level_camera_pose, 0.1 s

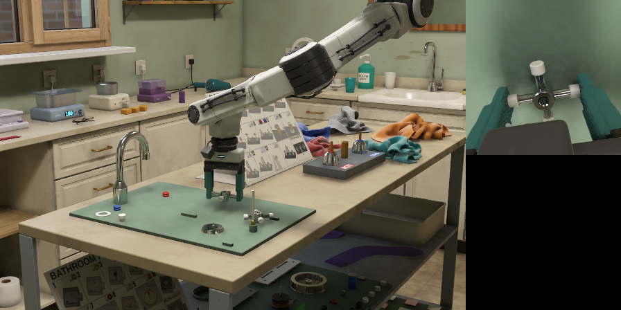R -23 489 1654, 0 100 0, 96 0 -29, 71. Base. Camera 529, 0 23 97, 100 0 0
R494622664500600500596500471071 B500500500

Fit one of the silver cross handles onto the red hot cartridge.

R499615669500600500595500469065
